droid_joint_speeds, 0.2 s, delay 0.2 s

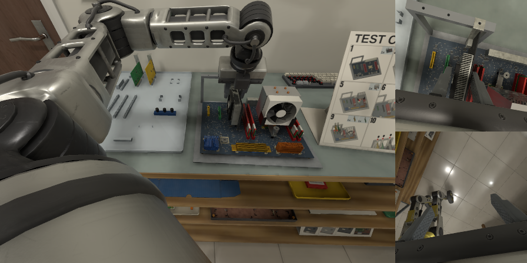R joints 150 -11 115 95 32 82 115, 334 -439 272, 0 0 -100, 0 -100 0, 110. L joints 100 56 -93 109 -106 95 94, 478 299 105, 27 26 -93, 69 -73 0, 36. Torso joints 358. Base. Head 46 45. Camera 96 59 374, 49 51 -70, 72 -69 0

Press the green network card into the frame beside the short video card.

[0.00, -0.01, 0.00, 0.01, 0.00, 0.00, 0.00, 0.00, 0.13, 0.22, 0.10, -0.01, 0.09, 0.13, -0.28, 0.67, 0.000, 0.000, 0.000, 0.00, 0.00, 0.00]
